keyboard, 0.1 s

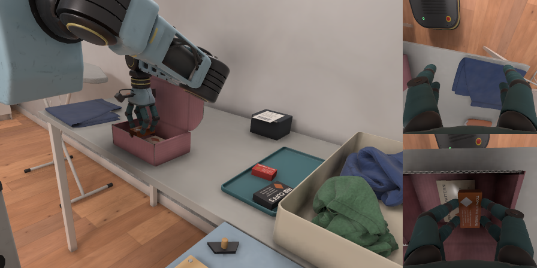R -178 338 873, 0 100 0, -75 0 67, 35, tips 18 -25 131, 19 26 131, -19 25 131, -19 -25 131. L -487 238 1000, 0 100 2, -86 -1 52, 112, tips 19 66 131, 19 -67 131, -19 -67 131, -19 66 131. Base. Camera 404, 2 38 93, 100 -5 0

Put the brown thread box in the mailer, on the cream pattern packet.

R> f5 x15 thumb 0 -1 0 index 0 1 1 middle 0 2 1 ring 0 -2 0
